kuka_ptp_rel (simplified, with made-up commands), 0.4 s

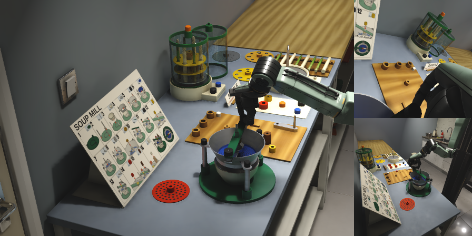R joints -17 5 111 -35 -96 56, 560 35 167, 3 -2 -100, 67 -75 3, 10, tips 22 35 129, 24 75 130, 8 54 76, -14 52 67. Torso joints 826. Base. Camera -66 1457 1059, 46 -74 -49, -86 -50 -6

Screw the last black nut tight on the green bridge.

PTP_REL {A1 -2.47, A2 7.54, A3 -9.89, A4 -6.40, A5 -14.92, A6 22.94}
GRIP(0.0)
